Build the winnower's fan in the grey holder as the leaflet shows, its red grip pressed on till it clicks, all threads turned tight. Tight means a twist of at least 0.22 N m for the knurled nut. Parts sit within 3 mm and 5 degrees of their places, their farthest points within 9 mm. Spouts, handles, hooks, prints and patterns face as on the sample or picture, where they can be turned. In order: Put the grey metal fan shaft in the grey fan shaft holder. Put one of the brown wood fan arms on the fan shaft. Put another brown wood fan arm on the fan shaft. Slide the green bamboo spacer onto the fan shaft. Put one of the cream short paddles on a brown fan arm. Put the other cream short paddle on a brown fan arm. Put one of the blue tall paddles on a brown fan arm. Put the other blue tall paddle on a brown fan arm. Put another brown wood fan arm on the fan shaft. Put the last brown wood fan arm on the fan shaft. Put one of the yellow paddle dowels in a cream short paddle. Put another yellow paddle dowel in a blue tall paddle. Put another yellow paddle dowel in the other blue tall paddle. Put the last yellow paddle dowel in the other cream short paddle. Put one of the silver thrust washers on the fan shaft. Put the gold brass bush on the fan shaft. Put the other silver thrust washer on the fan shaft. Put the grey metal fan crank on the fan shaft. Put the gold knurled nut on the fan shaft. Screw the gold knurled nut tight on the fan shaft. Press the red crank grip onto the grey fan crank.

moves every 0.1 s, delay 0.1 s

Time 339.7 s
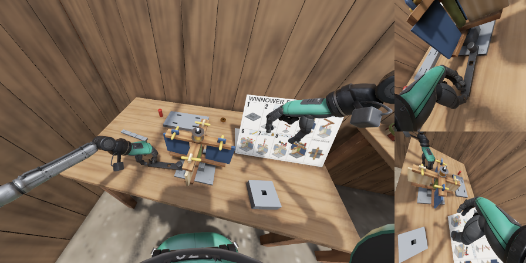C547 R567573319500600500431500573050t515514624i524579625m506579625r490540566l478539559e622564239 L444637331499600501415500447020t515471624i524436625m506437626r490460566l478461560e387567248 E497541

Lt500496500i500505500m500505500
Lt500496500i500505500m500505500
Lt500496500i500505500m500505500
Lt500496500i500506500m500505500
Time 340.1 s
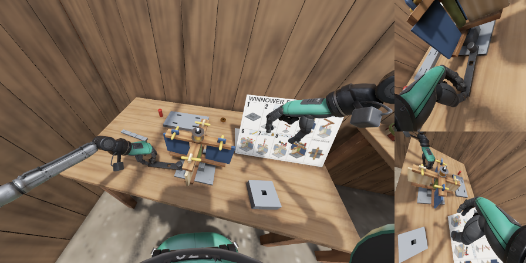C547 R567573319500600500431500573050t515514624i524579625m506579625r490540566l478539559e622564239 L444637331499600501415500447009t515466624i524442626m506443625r490460566l478461560e387567248 E497541

Lt500495500i500506500m500499500
Lt500495500i500501500
Lt500499500i499503499m500502500
Lt500496498i499504498m500505499r500499499l501500499
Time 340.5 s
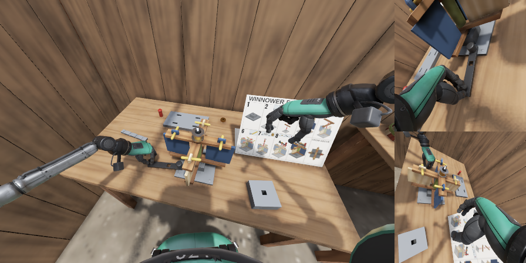C547 R567573319500600500431500573050t515514624i524579625m506579625r490540566l478539559e622564239 L444637331499600501415500447001t515462625i524447626m506445625r490460566l478461560e387567248 E497541

Lt501494497i499505498m500506498r500500497l501500497
Lt501492497i499505498
Li499503499r500500497l501500497
Lr500500497l501500497
